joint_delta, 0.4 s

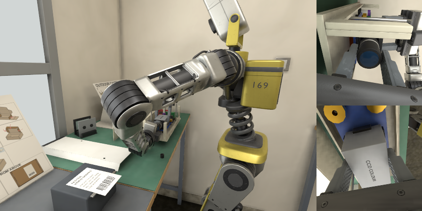R joints 85 23 -97 109 -92 69 161, 354 16 98, -7 25 -97, -97 -26 0, 56. L joints 60 66 -116 110 32 43 -86, 328 110 84, 25 -97 0, -17 -5 98, 38. Torso joints 460. Base. Camera -75 742 368, 52 -82 -23, -84 -53 2

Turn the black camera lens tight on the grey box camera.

R500500500500499500500494 L454507555499470491277492 B500500500
